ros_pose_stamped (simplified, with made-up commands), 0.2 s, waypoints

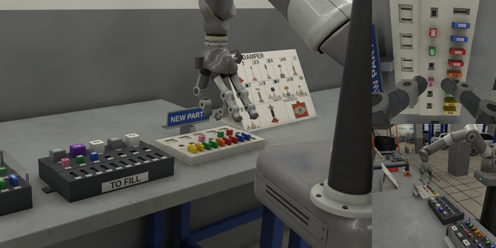R 666 15 970, -3 -1 -100, -95 -31 3, 20, tips 0 -22 176, 30 123 159, 0 20 178, -30 124 157. Camera -499 547 1317, 89 -35 -29, -35 -94 4
pose: {position: {x: 0.6659, y: 0.0148, z: 0.9700}, orientation: {x: 0.810, y: -0.587, z: -0.010, w: 0.013}}
gripper: {position: 0.0195}
thumb: {thumb_x: 0.0000, thumb_y: -0.0224, thumb_z: 0.1755}
index: {index_x: 0.0303, index_y: 0.1230, index_z: 0.1585}
middle: {middle_x: 0.0000, middle_y: 0.0204, middle_z: 0.1781}
ring: {ring_x: -0.0303, ring_y: 0.1245, ring_z: 0.1569}

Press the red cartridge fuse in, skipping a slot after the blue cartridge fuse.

pose: {position: {x: 0.6812, y: -0.0257, z: 0.9674}, orientation: {x: 0.809, y: -0.587, z: -0.008, w: 0.008}}
gripper: {position: 0.0199}
thumb: {thumb_x: 0.0000, thumb_y: -0.0224, thumb_z: 0.1756}
index: {index_x: 0.0303, index_y: 0.1247, index_z: 0.1574}
middle: {middle_x: 0.0000, middle_y: 0.0203, middle_z: 0.1782}
ring: {ring_x: -0.0303, ring_y: 0.1241, ring_z: 0.1573}
